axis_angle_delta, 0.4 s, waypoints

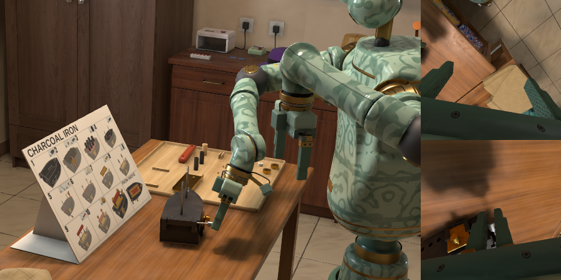R 450 129 850, 32 23 -92, 8 96 27, 12. L 315 363 1117, 0 -1 -100, -30 96 -1, 110. Base. Camera 499 1714 1635, -1 -94 -33, -100 -1 6

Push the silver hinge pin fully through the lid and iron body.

right position: 1.0 -0.1 0.0; gripper: 0.0
left position: 0.0 0.0 0.0
base: 0.0 0.0 0.0
